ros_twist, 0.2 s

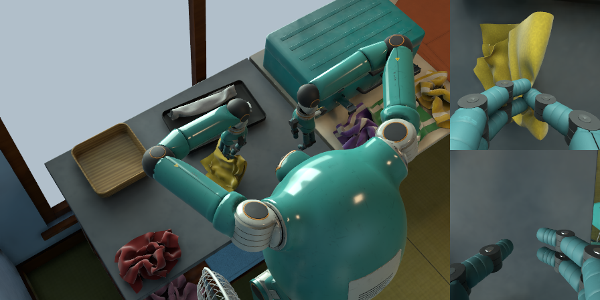R 315 -160 888, -3 0 -100, -100 2 3, 24, tips 0 -21 145, 12 21 147, -12 20 147. L 395 61 879, 1 6 -100, -1 -100 -6, 0, tips 0 7 145, 12 -2 146, -12 -4 147. Base. Camera -393 620 2466, 43 -29 -85, -53 -85 2

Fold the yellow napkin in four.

right_twist: {linear: {x: 0.000, y: 0.000, z: 0.000}, angular: {x: 0.00, y: 0.00, z: 0.00}}
right_gripper: {position: 0.024}
right_thumb: {thumb_x: 0.000, thumb_y: 0.000, thumb_z: 0.000}
right_index: {index_x: 0.000, index_y: 0.000, index_z: 0.000}
right_middle: {middle_x: 0.000, middle_y: 0.000, middle_z: 0.000}
left_twist: {linear: {x: 0.002, y: 0.015, z: 0.036}, angular: {x: -0.04, y: 0.02, z: 0.00}}
left_gripper: {position: 0.000}
left_thumb: {thumb_x: 0.000, thumb_y: 0.000, thumb_z: 0.000}
left_index: {index_x: 0.000, index_y: 0.000, index_z: 0.000}
left_middle: {middle_x: 0.000, middle_y: 0.000, middle_z: 0.000}
cmd_vel: {linear: {x: 0.000, y: 0.000}, angular: {z: 0.00}}
